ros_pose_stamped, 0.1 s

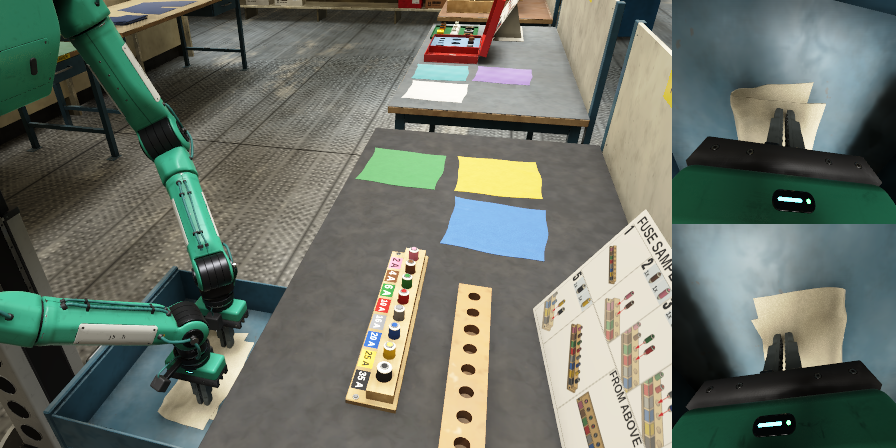R 452 -69 676, 0 1 -100, -100 -2 0, 5. L 424 89 677, 1 0 -100, 100 2 1, 5. Base. Camera 947 -658 1555, -26 80 -54, 96 29 -3
right_pose: {position: {x: 0.4516, y: -0.0691, z: 0.6757}, orientation: {x: -0.714, y: 0.700, z: 0.003, w: 0.001}}
right_gripper: {position: 0.0049}
left_pose: {position: {x: 0.4237, y: 0.0895, z: 0.6769}, orientation: {x: 0.702, y: 0.713, z: 0.000, w: 0.003}}
left_gripper: {position: 0.0048}
base: {forward: 0.0000, left: 0.0000, turn_left: 0.000}

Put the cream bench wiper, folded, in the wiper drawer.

right_pose: {position: {x: 0.4519, y: -0.0651, z: 0.6748}, orientation: {x: -0.714, y: 0.700, z: 0.003, w: 0.001}}
right_gripper: {position: 0.0075}
left_pose: {position: {x: 0.4197, y: 0.0927, z: 0.6755}, orientation: {x: 0.701, y: 0.713, z: 0.000, w: 0.003}}
left_gripper: {position: 0.0074}
base: {forward: -0.0001, left: -0.0002, turn_left: 0.000}
